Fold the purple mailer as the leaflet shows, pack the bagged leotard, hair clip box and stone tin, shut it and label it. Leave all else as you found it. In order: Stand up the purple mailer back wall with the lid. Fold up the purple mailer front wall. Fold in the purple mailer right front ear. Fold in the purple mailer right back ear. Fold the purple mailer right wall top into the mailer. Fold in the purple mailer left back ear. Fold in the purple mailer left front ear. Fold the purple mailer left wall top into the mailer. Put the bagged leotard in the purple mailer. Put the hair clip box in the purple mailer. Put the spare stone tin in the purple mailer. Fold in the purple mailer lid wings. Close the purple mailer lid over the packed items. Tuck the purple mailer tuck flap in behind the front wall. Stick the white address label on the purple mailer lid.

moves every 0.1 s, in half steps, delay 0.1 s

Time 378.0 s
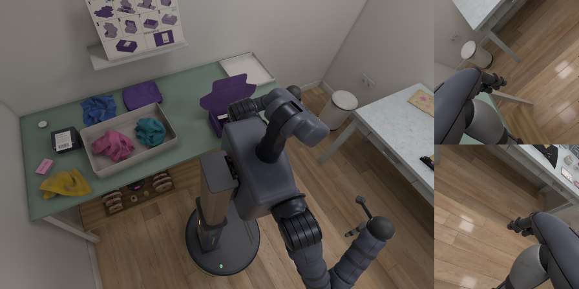C557 R648741308484598494593517532096t515484622i521606624m504610624r488609620l472607600e597741253 L602741443484599494407483468096t515512623i521396625m504394626r487393622l472396602e529742456

B427500502
B428500502
B429500502
B431500503
B433500503
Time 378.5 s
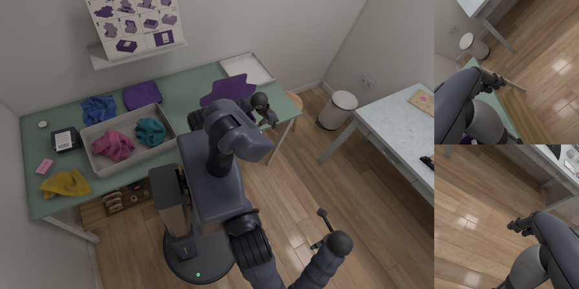C557 R611741296484599494593517532096t515484622i521606624m504610624r488609620l472607600e561741241 L564741431484599494407483468096t515512623i521396625m504394626r487393622l472396602e491742443

B436500502
B440500502
B445500502
B449500502
B454500502
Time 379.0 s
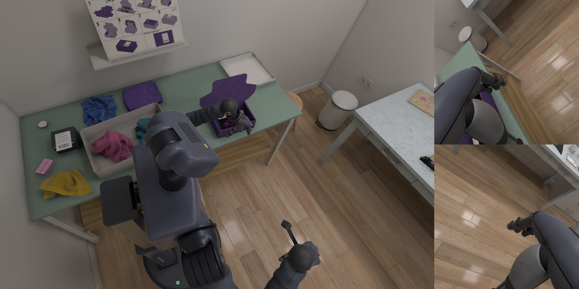C557 R581741287484599494593517533096t515484622i521606624m504610624r488609620l472607600e532741231 L533741421484599494407483467096t515512623i521396625m504394626r487393622l472396602e461742433

B459500501
B465500501
B472500501
B479500501
B485500500
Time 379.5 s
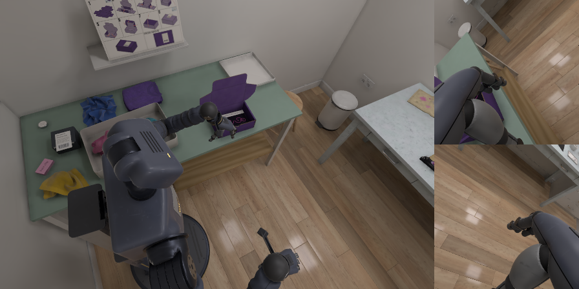C557 R564741281484599494593517534096t515484622i521606624m504610624r488609620l472607600e515741225 L515741415484599494407483467096t515512623i521396625m504394626r487393622l472396602e443742427

B491500500
B497500503
B500500513
B501500529
R501500504 L499500502 B500500545
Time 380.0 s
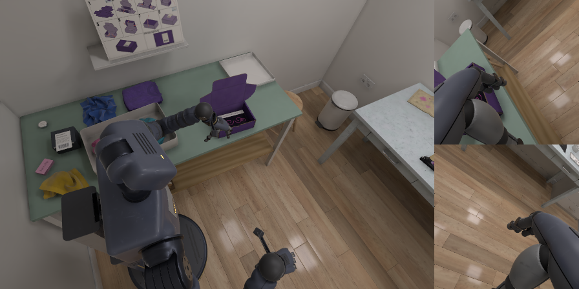C557 R564741285484599493591517537096t515484622i521606624m504610624r488609620l472607600e517741228 L510741418484599494409483463096t515512623i521396625m504394626r487393622l472396602e437742426

B500500557
L495500503 B500500565
B500500569
R500500502 B500500569
B500500564
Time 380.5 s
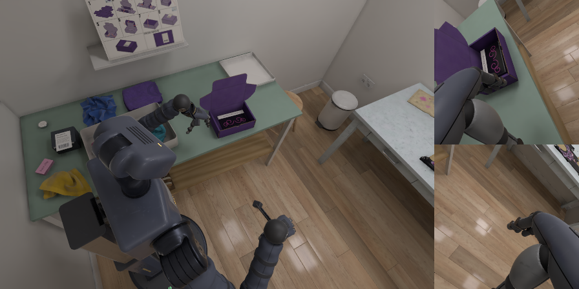C557 R567741316486599490580517558096t515484622i521606624m504610624r488609620l472607600e535741249 L482741432486599490420483442096t515512623i521396625m504394626r487393622l472396602e409742422

R500500500 B500500556
R500500498 B500500544
B500500529
R501500496 L503500497 B500500512
hold
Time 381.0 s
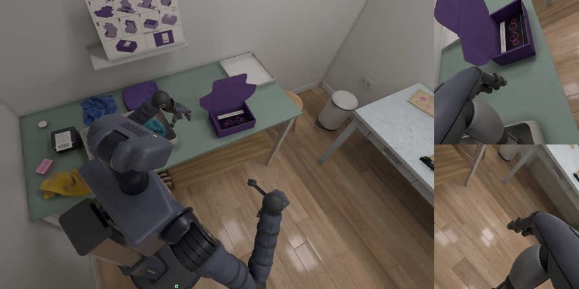C557 R565741334488598488570517569096t515484622i521606624m504610624r488609620l472607600e544741263 L465741436488599488429483431096t515512623i521396625m504394626r487393622l472396602e394742416

hold
hold
hold
hold
L457504516503486497500e434476497
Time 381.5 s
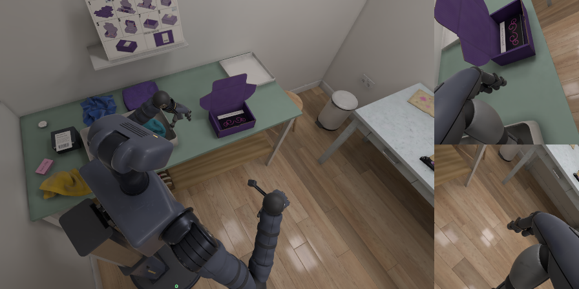C557 R565741334488599488571517569096t515484622i521606624m504610624r488609620l472607600e543741262 L465741437488599488430483431096t515512623i521396625m504394626r488393622l472396602e395742416

L413506533507474496500e369450486
L394506539509470496500e355438468
L396506539509468494500e390464444
L400506540509468494500
L404508539509468496500
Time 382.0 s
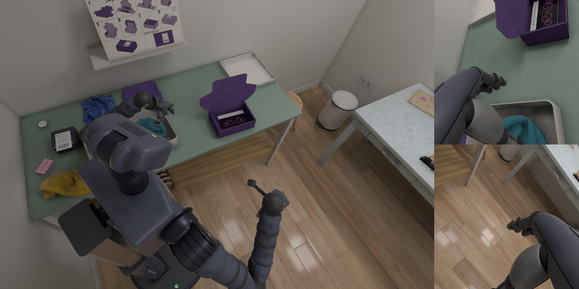C557 R565741334488599488571517569096t515484622i521606624m504610624r488609620l472607600e543741262 L440743446496600493450492414096t515512623i521396625m504394626r488393622l472396602e365733404

L402508539509468496500
L398510538509468496500
L394510529508468498500
L397510516504466499500
L400510503502464500500
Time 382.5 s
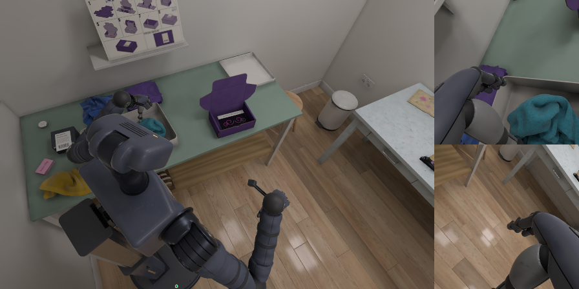C557 R565741334488599488571517569096t515484622i521606624m504610624r488609620l472607600e543741262 L413745455501600499478500402096t515512623i521396625m504394626r488393622l472396602e359738383

L402512492500464502500
L402512486500462502500
L402510484500462502500
L400510485500462500500
L400512487500462500500
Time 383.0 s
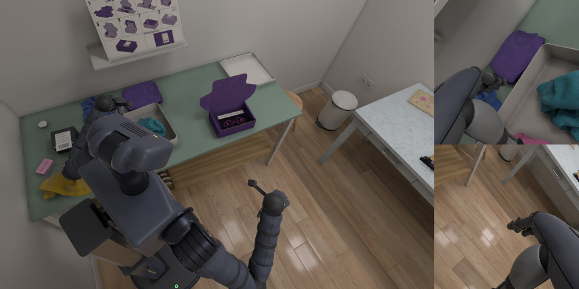C557 R565741334488599488571517569096t515484622i521606624m504610624r488609620l472607600e543741262 L386748452501600500513500401096t515512623i521396625m504394626r488393622l472396602e359740365

L402512486500464502500
L404510484499464502500i501500500r500502500l500502501
L412512476498466500500t500495502i500502501m500501500
L418512466500470500500t500497501m500503500r500503500l500502501e504498454
L425512460500472502500t500494502i500503501r500503500l500502502
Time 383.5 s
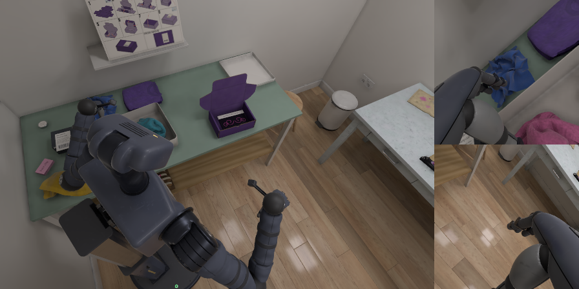C557 R565741334488598488571517569096t515484622i521606624m504610624r488609620l472607600e543741262 L361751446501600500544500410096t515509624i521398626m504395625r488396622l472397603e360740354

L426514458500472502500t500485503i500508502m500506500r500505500l500504502
L426514458500474500500t500497500i500503500l500501501
L426514458500474500500t500500499m500505500r500504500l500503502
L426514458498472500500t500503498i500499498m500504500r500504500l500503502
L426514458499472502500t500499499i500502499m500505500r500504500l500503501
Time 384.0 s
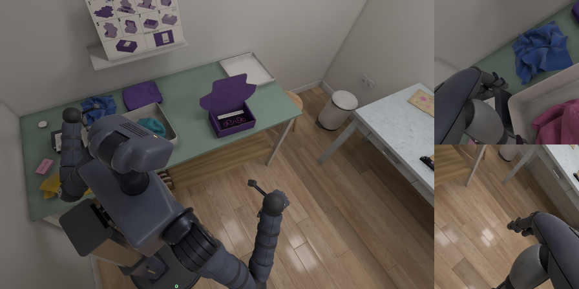C557 R565741334488599488571517569096t515484622i521606624m504610624r488609620l472607600e544741263 L341755434501600500565500424085t515503625i521403626m504403625r488403622l472402606e364740343

L426514458500474502500t500497500i500504500m500505500r500504500l500504502
L426514456500474500500t500494501m500502500r500503500
L421520453500474500500t500484501i500508501m500504500
L418528449500472500500t500497500i500501500m500501500
L417532446500474500500t500492500i500504500m500503500
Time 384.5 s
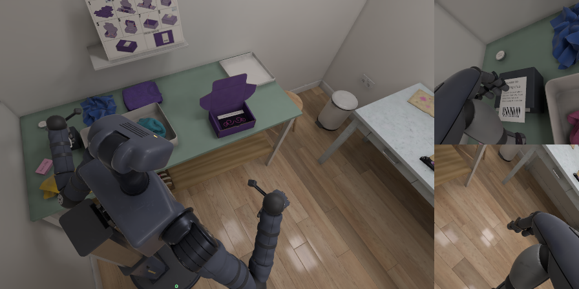C557 R565741334488599488571517569096t515484622i521606624m504610624r488609620l472607600e544741263 L318761420501600500584499445068t515492625i521409626m504408625r488407622l472406607e366740337

L417534444500474502500t500508499i500498499m500499500
L415534444499474502500m500499500
L415534444498474500500i500497500
L415534444500474500500
L415534446500474502500
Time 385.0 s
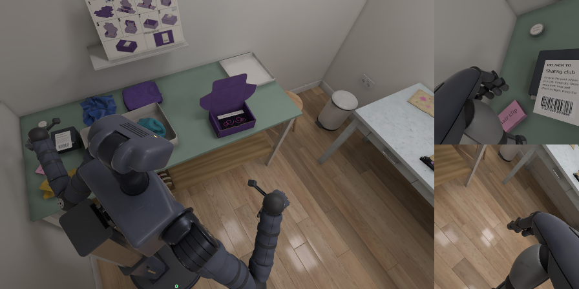C557 R565741334488599488571517569096t515484622i521606624m504610624r488609620l472607600e544741263 L297769406501600500594499465076t515498624i521407626m504408625r488407622l472406607e367739335

L415534446500474502500
L420530449500476502500
L451518466500484502500
hold
hold
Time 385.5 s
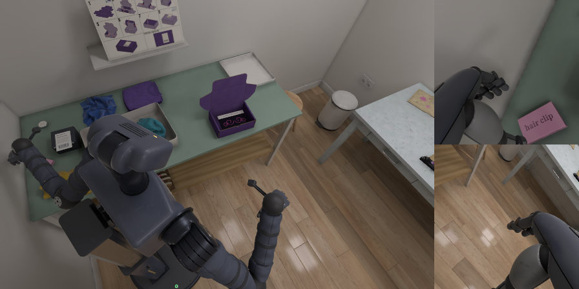C557 R565741334488599488571517569096t515484622i521606624m504610624r488609620l472607600e544741263 L281776396500600501598500481076t515499624i521407626m504408625r488407622l472406607e364738337

L502500501
L502506501
L514532509498502500500
L526560514498504500500
L524564513
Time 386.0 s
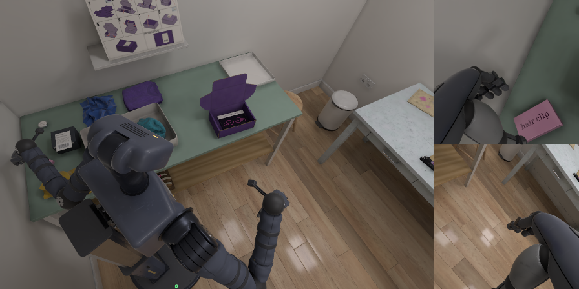C557 R565741334488599488571517569096t515484622i521606624m504610624r488609620l472607600e544741263 L284782398500600500598500479076t515499624i521407626m504408625r488407622l472406607e367741338

L516556508500502500500
L509546504
L502542500
L500538500
L500534500
